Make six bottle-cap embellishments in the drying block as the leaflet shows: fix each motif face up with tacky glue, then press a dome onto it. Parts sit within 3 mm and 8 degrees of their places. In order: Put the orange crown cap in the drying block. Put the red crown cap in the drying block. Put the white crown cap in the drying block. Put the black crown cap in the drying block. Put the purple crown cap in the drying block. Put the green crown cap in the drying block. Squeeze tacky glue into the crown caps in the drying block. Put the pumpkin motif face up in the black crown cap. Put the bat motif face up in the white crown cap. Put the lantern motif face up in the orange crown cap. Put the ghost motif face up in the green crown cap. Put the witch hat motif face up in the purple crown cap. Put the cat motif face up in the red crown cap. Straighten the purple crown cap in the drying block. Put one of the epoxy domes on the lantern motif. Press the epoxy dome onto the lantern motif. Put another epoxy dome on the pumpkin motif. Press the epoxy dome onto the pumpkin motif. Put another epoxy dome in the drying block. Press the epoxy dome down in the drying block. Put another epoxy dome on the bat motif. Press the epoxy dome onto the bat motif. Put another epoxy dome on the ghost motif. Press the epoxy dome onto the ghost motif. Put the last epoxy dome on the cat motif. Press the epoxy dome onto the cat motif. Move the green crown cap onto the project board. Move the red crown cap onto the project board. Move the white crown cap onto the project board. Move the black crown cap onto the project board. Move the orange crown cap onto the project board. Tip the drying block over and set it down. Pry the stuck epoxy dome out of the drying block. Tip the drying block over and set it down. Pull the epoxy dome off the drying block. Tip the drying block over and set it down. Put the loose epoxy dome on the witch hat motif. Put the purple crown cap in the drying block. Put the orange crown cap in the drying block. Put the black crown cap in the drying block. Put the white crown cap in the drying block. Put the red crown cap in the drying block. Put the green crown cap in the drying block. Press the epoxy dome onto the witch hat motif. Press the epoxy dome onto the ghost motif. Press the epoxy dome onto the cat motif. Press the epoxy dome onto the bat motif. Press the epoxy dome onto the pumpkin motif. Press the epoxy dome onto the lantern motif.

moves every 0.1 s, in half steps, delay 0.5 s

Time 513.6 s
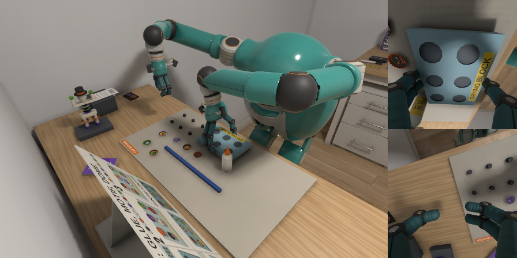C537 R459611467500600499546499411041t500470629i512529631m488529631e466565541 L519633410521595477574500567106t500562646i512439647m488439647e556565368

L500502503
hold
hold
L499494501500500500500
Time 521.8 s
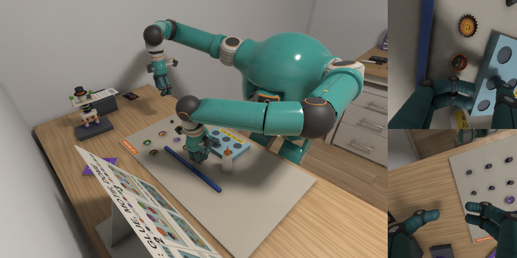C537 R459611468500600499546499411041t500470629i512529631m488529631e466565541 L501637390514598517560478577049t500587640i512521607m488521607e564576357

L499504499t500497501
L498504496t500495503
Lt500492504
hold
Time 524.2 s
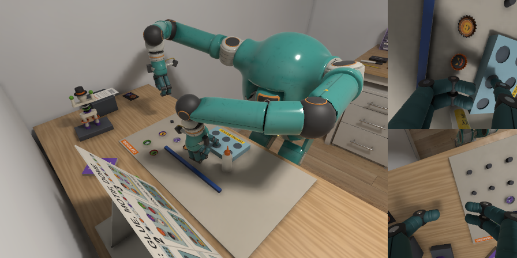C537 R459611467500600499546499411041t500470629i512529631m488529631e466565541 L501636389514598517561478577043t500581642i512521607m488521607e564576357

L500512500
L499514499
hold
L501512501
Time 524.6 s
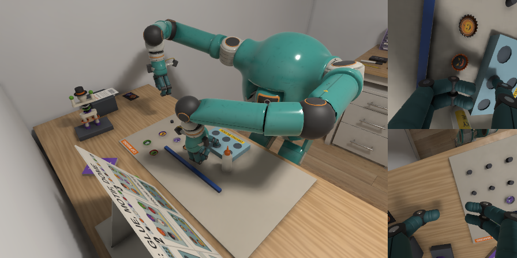C537 R459611467500600499546499411041t500470629i512529631m488529631e466565541 L501637389514597518560477576045t500583641i512521607m488521607e564577357

hold
hold
L500502500
L501496499
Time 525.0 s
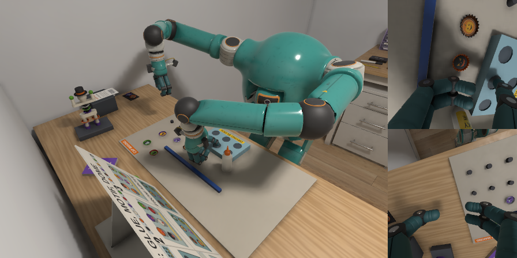C537 R459611467500600499546499411041t500470629i512529631m488529631e466565541 L501637389515597518560477576047t500585640i512521607m488521607e564577358

L500490500
L499488499
L500488500
L502492504
L504498507
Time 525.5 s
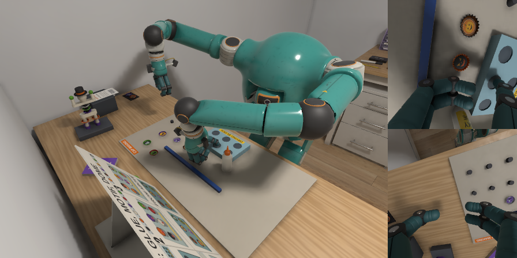C537 R459611467500600499546499411041t500470629i512529631m488529631e466565541 L501637389515597518560477576046t500584641i512521607m488521607e564577358

L504502507
L502504504
L500504500
hold
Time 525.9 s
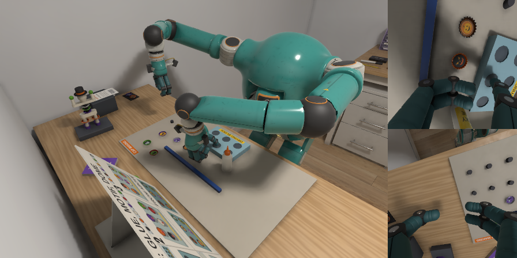C537 R459611467500600499546499411041t500470629i512529631m488529631e466565541 L501634389514598516560479577042t500579643i512521607m488521607e564575357

hold
hold
L500506500
L499510499
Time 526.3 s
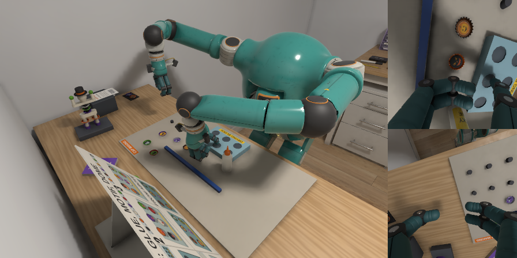C537 R459611467500600499546499411041t500470629i512529631m488529631e466565541 L501635390514598516561479577042t500580643i512521607m488521607e564575357

L499508499
L500506500
hold
hold
L500506500
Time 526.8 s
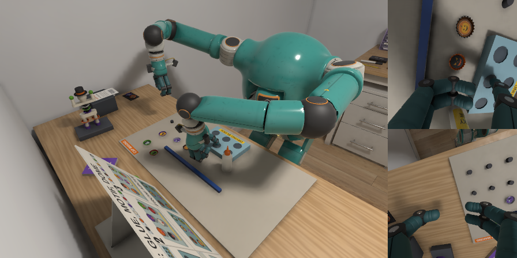C537 R459611467500600499546499411041t500470629i512529631m488529631e466565541 L501636390514598517560478577043t500581643i512521607m488521607e564576357

L500510497
hold
L500508500
hold
hold
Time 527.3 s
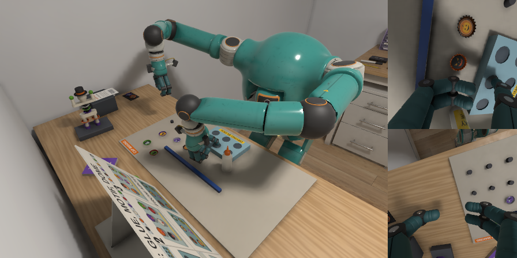C537 R459611467500600499546499411041t500470629i512529631m488529631e466565541 L501636390514598517560478577044t500582642i512521607m488521607e564576357

L501498501
L501490501
L502486504
L503486508
L503492508
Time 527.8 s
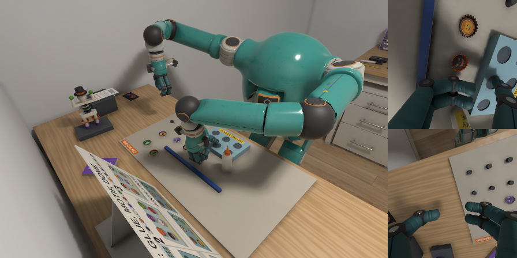C537 R459611467500600499546499411041t500470629i512529631m488529631e466565541 L501637389514597518560477577046t500583641i512521607m488521607e564577357

L503498506
hold
L501500501
hold
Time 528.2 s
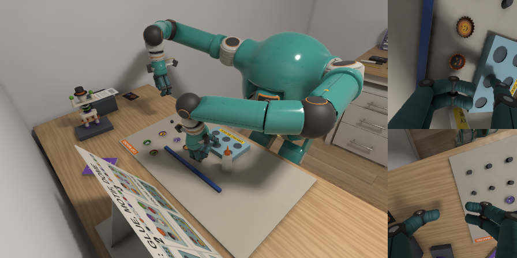C537 R459611467500600499546499411041t500470629i512529631m488529631e466565541 L501634390514598517561478577042t500580643i512521607m488521607e564575357

hold
hold
L501508499
L504516498500498503500
hold
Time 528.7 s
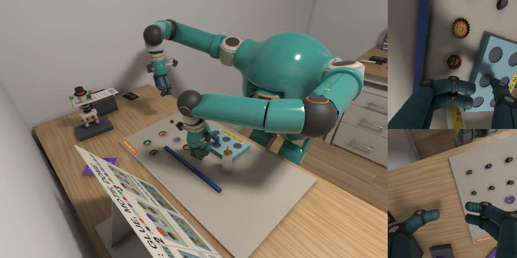C537 R459611467500600499546499411041t500470629i512529631m488529631e466565541 L502634391514598516561479577042t500580643i512521607m488521607e565575357

hold
hold
L498508496
L497510492
L498510493
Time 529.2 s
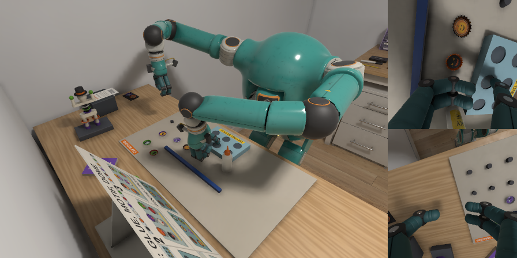C537 R459611467500600499546499411041t500470629i512529631m488529631e466565541 L502636391512598517560479577043t500581643i512521607m488521607e565576356

hold
hold
hold
L498506496
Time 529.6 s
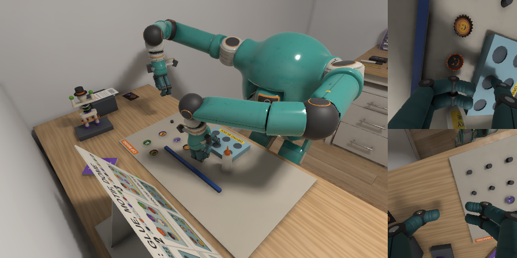C537 R459611468500600499546499411041t500470629i512529631m488529631e466565541 L502636390513598517560479577045t500583641i512521607m488521607e565577356

L498510493
L498510493
hold
hold
L500508494
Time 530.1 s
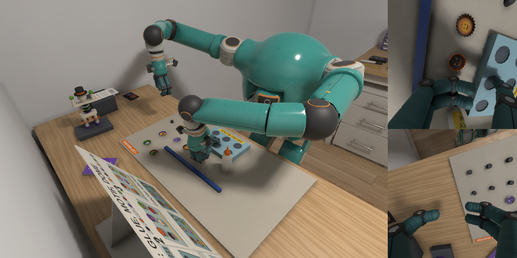C537 R459611468500600499546499411041t500470629i512529631m488529631e466565541 L502637390513598518560478577047t500585640i512521607m488521607e565577356

L498508493
L498508493
hold
hold
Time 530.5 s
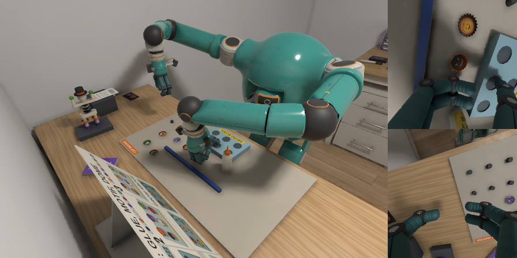C537 R459611468500600499546499411041t500470629i512529631m488529631e466565541 L501637390513597518560478577049t500587639i512521607m488521607e565577356

L498510493
L498514490
L500514492
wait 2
L498512493
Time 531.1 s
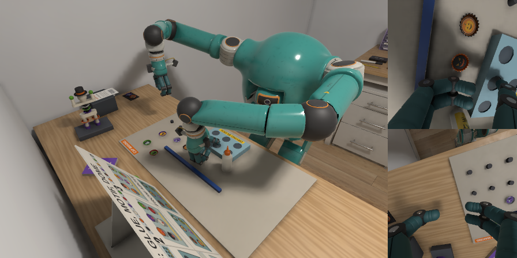C537 R459611468500600499546499411041t500470629i512529631m488529631e466565541 L501637389513597518560478577051t500589638i512521607m488521607e565578357

L497514492
L500514492
hold
hold
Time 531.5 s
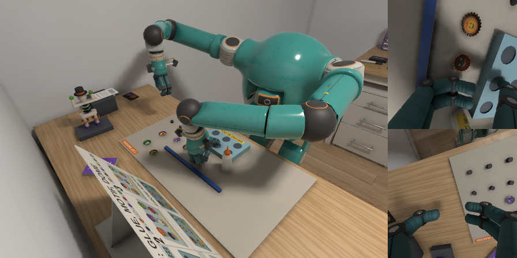C537 R459611468500600499546499411041t500470629i512529631m488529631e466565541 L501638389513597519559477577053t500591637i512521607m488521607e565578357

L500512492
L498514490
hold
hold
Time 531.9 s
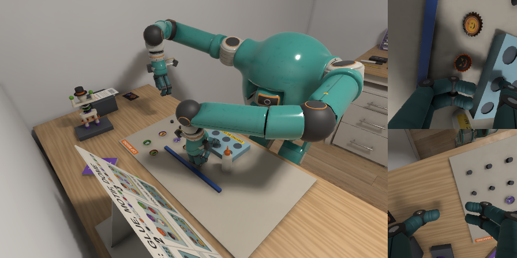C537 R459611468500600499546499411041t500470629i512529631m488529631e466565541 L501639389514597519559477577054t500592636i512521607m488521607e565578357

hold
L500512492
L498512490
hold
hold
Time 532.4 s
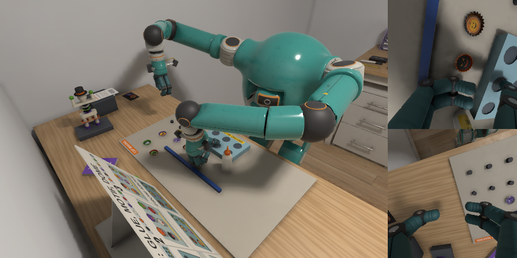C537 R460611468500600499546499411041t500470629i512529631m488529631e466565541 L501639388514597519559476577055t500593635i512521607m488521607e565579357

L500508494
L501506496
L503502497
L501502499
L500504497
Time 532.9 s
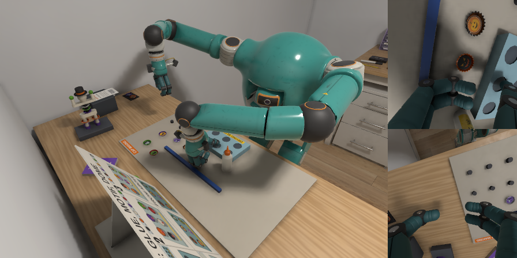C537 R460611468500600499546499411041t500470629i512529631m488529631e466565541 L500639388514597519559476577056t500593635i512521607m488521607e564579357

hold
hold
L500504497
L501502499
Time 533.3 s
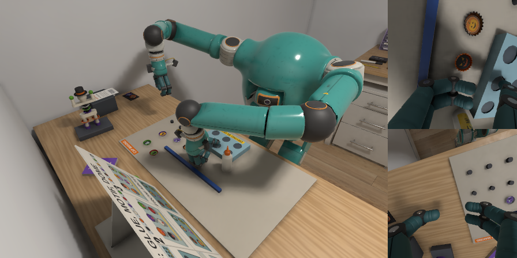C537 R459611468500600499546499411041t500470629i512529631m488529631e466565541 L501638388514597519559477577053t500591636i512521607m488521607e565578357

hold
hold
L500504494
hold
L500504497
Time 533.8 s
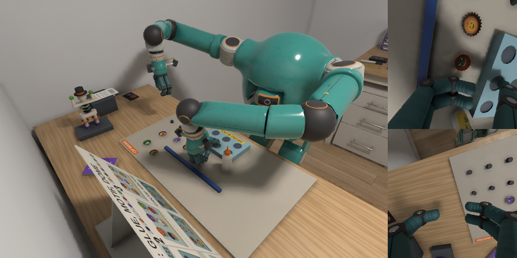C537 R459611468500600499546499411041t500470629i512529631m488529631e466565541 L501638389513597518560477577052t500589638i512521607m488521607e565578357

L500500500
L501498501
L501498501
hold
L500502497
hold
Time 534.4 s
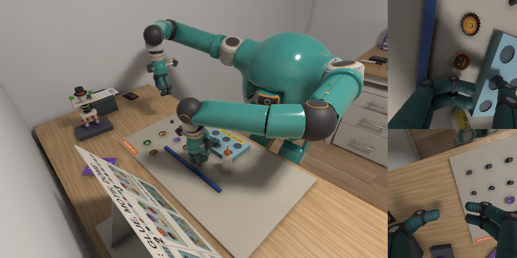C537 R459611468500600499546499411041t500470629i512529631m488529631e466565541 L501637389513598518560478577050t500587639i512521607m488521607e565577357

hold
L498504496
L497502494
L497502494
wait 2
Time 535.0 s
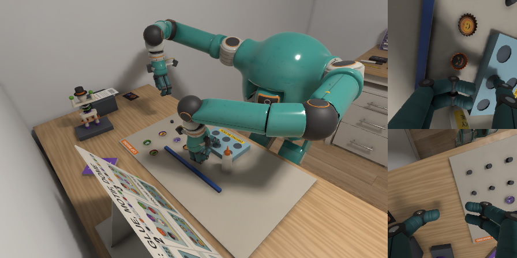C537 R459611468500600499546499411041t500470629i512529631m488529631e466565541 L501636389513598517560478577047t500585640i512521607m488521607e565577356

L500500497
L500496497
hold
hold
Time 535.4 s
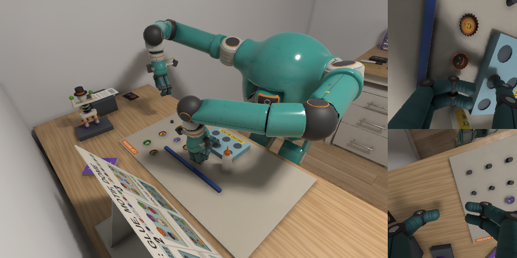C537 R459611468500600499546499411041t500470629i512529631m488529631e466565541 L501636389513598517560478577047t500585640i512521607m488521607e565577356

L499500499
hold
hold
L500494500
L500486500
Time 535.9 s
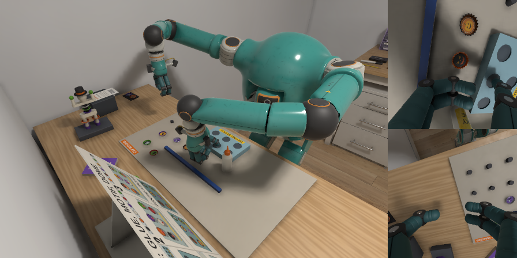C537 R459611467500600499546499411041t500470629i512529631m488529631e466565541 L501636389513598517560479577044t500582642i512521607m488521607e565577356

L500480500
L500478500
L500486500
hold
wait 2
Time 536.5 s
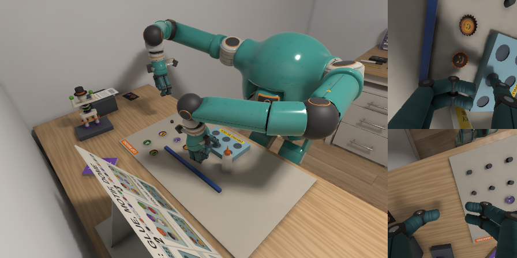C537 R459611467500600499546499411041t500470629i512529631m488529631e466565541 L501634388512598517560479577042t500580643i512521607m488521607e566575356

L499478501e499478504
L499450501499500501500e502466504
L500420500490500507500
L503406503483500512500
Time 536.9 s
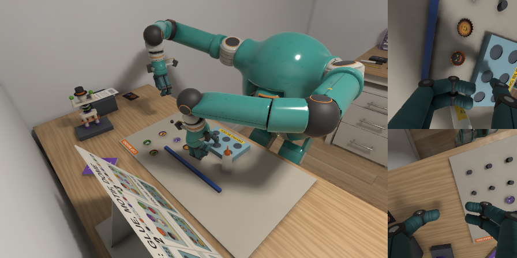C537 R459611467500600499546499411041t500470629i512529631m488529631e466565541 L501631388512598516560479577042t500579643i512521607m488521607e566574356

L503412503478500515500
L501438501478500515500
L500468500
L500490500497500503500
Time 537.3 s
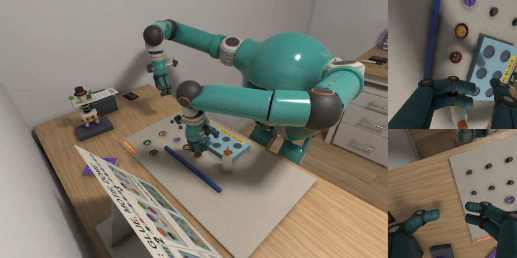C537 R459611467500600499546499411041t500470629i512529631m488529631e466565541 L501621388510599514561483578042t500580643i512521607m488521607e566568357

hold
hold
Lt500491503i500484521m500484521
Lt500480502i500424540m500424540
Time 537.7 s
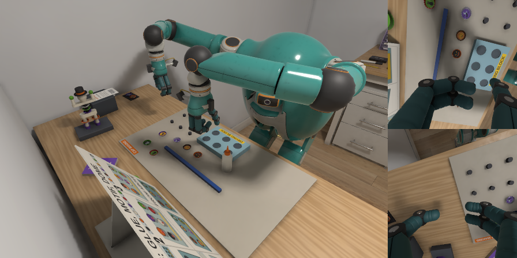C537 R459611468500600499546499411041t500470629i512529631m488529631e466565541 L501607389500600500561500579042t500579643i512521607m488521607e569559358

Lt500494501i500418537m500418537
Lt500504500i500431520m500431520
Li500458500m500459500
Li500480497m500480497
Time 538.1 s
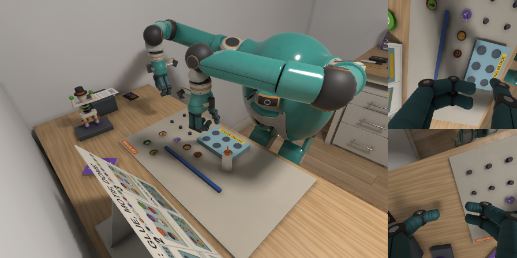C537 R459611467500600499546499411041t500470629i512529631m488529631e466565541 L501607389500600500561500579042t500578644i512519611m488519611e569558358

hold
hold
hold
R511502488501492499500t500496501i500504501m500504501 L515502490500498500500i500499500
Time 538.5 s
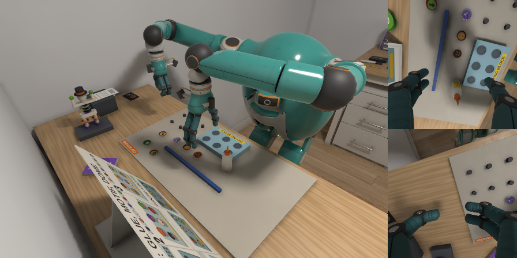C537 R459611467500600499546499411041t500470629i512529631m488529631e466565541 L501607389500600500561500579121t500574645i512437649m488437649e569558358

R526506472503480497500t500493507i500508509m500508509 L535502478500494500500m500499500
R548512449503464494500t500489511 L564500458500488500500
R567516431504450490500 L587500445500482500500e590492453
R578518420502442489500i500504504m500505504 L600502434500480500500
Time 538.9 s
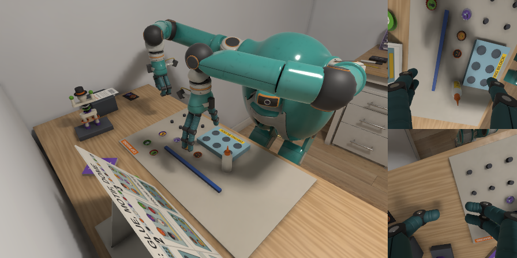C537 R459611467500600499546499411041t500470629i512529631m488529631e466565541 L501607389500600500561500579126t500575646i512427647m488427647e569558358

R581520414501438487500t500498502 L605502431501480499500
R581520414500438486500t500500501e484528386 L607502433501480499500
R582518415498438484500e493524387 L605500434501478499500
R581518417497440483500t500500499 L605500434501478499500
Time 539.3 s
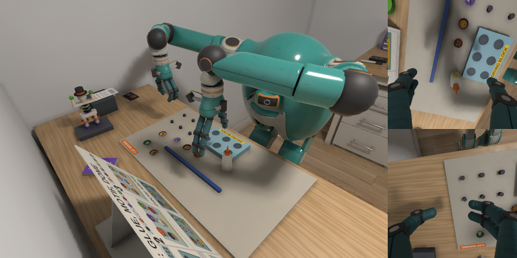C537 R469613457504600502567499426060t500460639i512537639m488537639e461568529 L514607380500600500554500584126t500575645i512426647m488426647e582558350

R581520417495440485500t500500499 L604500433499480499500e619498502
R581520414494440483500 L600500434499482499500
R579518415492440482500 L593500442501482499500
R579518418491442483500 L572502455501486499500
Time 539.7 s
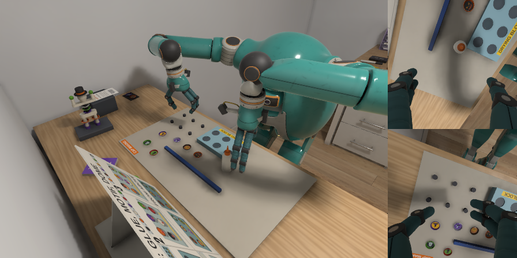C537 R487617438512599507593491465065t500459642i512540642m488541642e457574504 L537608365499600500540500592126t500575645i512426647m488426647e609558343

R573518425491448483500 L544500470499492499500
R553514443493460488500e535514437 L519500485499496499500
R533508465494476492500e523504461
R515504484496488496500
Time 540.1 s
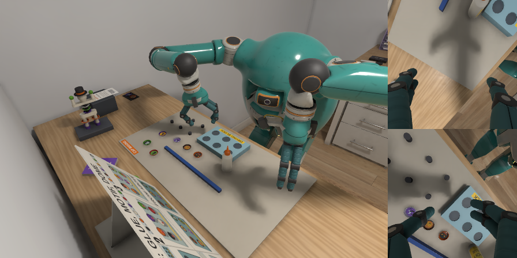C537 R505622420521597511597478511065t500459641i512540642m488541642e462582479 L560608351500600500526500597126t500575645i512426647m488426647e634559345

R504502496
hold
hold
R502506504
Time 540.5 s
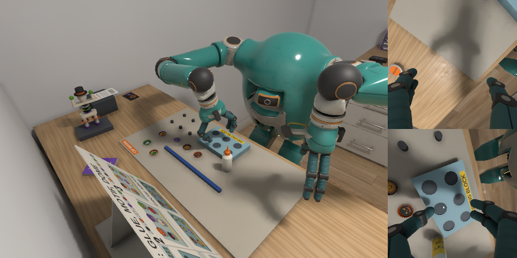C537 R518624407526596514586471541065t500459641i512540642m488541642e469585464 L566608347500600500522500597126t500575645i512426647m488426647e640559346

R504510507
R503512506500502500500
R501512501
R500508500
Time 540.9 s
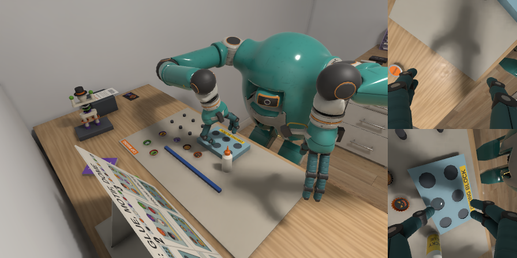C537 R518625406526596514586471543064t500459641i512540642m488541642e470585463 L565608347500600500522500597126t500575645i512426647m488426647e640559346

hold
hold
R500502500
R500504500
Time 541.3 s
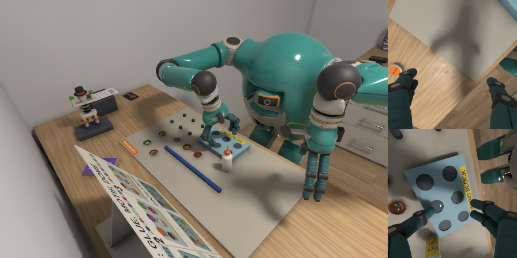C537 R519627407526596513586471542064t500459641i512540642m488541642e469587464 L565608347500600500522500597126t500575645i512426647m488426647e640559346

hold
hold
hold
hold
R500502500
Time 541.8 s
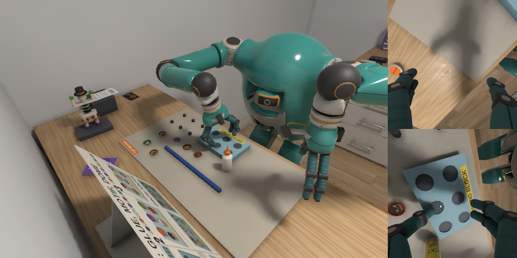C537 R519628407526596513586471542064t500459641i512540642m488541642e469587464 L565608347500600500522500597126t500575645i512426647m488426647e640559346

hold
R500502500
hold
hold
R501502499
R503504500t500499500
Rt500498501
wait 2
R500502500
L500500500
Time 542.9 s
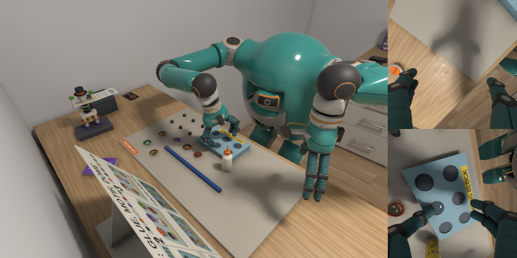C537 R519628407526596513586471542064t500459640i512540642m488541642e469588464 L565608347500600500522500597126t500575645i512426647m488426647e640559346

R501504501
hold
Rt500498500
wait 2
Rt500498501
R501504501
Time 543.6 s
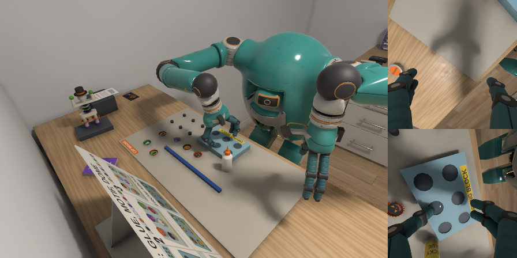C537 R519628407526596513586471542065t500459641i512540642m488541642e469588464 L565608347500600500522500597126t500575645i512426647m488426647e640559346

hold
hold
R501502501
L500500500
R501502501
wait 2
R501502501
hold
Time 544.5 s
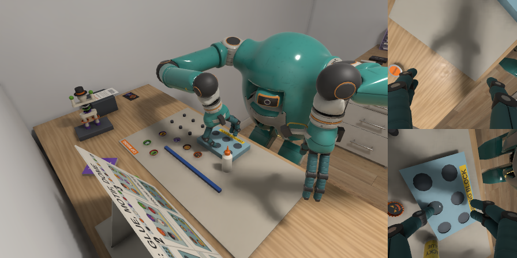C537 R520628407526596513586471542066t500457641i512540642m488541642e469588464 L566608347500600500522500597126t500575645i512426647m488426647e640559346

R503502500t500501500
hold
R501502501
Rt500502499
hold
hold
R503500500t500503500
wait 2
R503502503t500504500
hold
R504504501t500505499
hold
Rt500506500
hold
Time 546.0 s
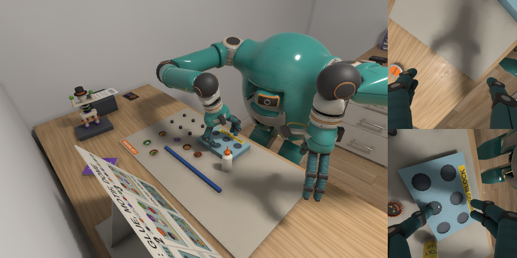C537 R520628407526596513586471542067t500456641i512540642m488541642e469588464 L565608347500600500522500597126t500575645i512426647m488426647e640559346

hold
R506504503t500507500
hold
R506504503
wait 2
R501502501
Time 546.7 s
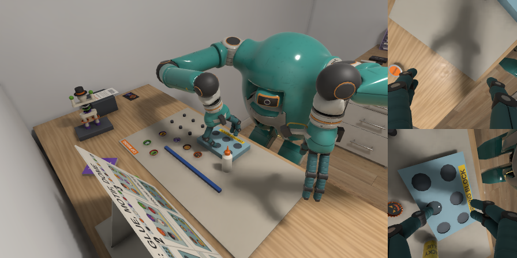C537 R520628407525596513586472542066t500457641i512540642m488541642e469588464 L565608347500600500522500597126t500575645i512426647m488426647e640559346

R497500500
R496498499
R494494497
R494492497t500502500
